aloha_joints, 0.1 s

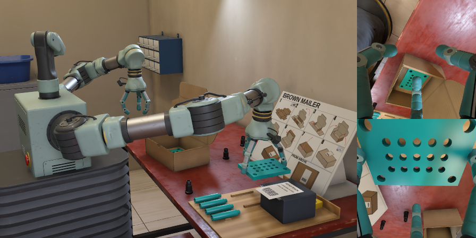R joints 104 40 -101 65 -108 109 25, 605 -311 106, 1 12 -99, -81 58 6, 142, tips 0 -85 145, 73 44 145, -63 36 150. L joints 105 57 -82 108 -126 136 59, 440 310 170, 0 0 -100, 55 83 0, 67, tips 0 41 144, 36 -20 144, -36 -20 144. Torso joints 182. Base. Camera -209 -1326 604, 44 86 -26, 88 -47 -3
[1.835, 0.992, -1.428, 1.886, -2.208, 2.374, 1.036, 0.47, 0.000, 0.041, 0.144, 0.036, -0.020, 0.144, -0.036, -0.020, 0.144, 1.813, 0.691, -1.760, 1.128, -1.892, 1.894, 0.445, 1.00, 0.000, -0.085, 0.145, 0.073, 0.044, 0.145, -0.063, 0.036, 0.150, 0.182, 0.000, 0.000, 0.000]

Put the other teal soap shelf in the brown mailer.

[1.835, 0.992, -1.428, 1.885, -2.208, 2.374, 1.036, 0.47, 0.000, 0.041, 0.144, 0.036, -0.020, 0.144, -0.036, -0.020, 0.144, 1.849, 0.677, -1.773, 1.103, -1.890, 1.935, 0.413, 0.90, -0.001, -0.073, 0.149, 0.059, 0.030, 0.151, -0.058, 0.034, 0.151, 0.182, 0.000, 0.000, 0.000]
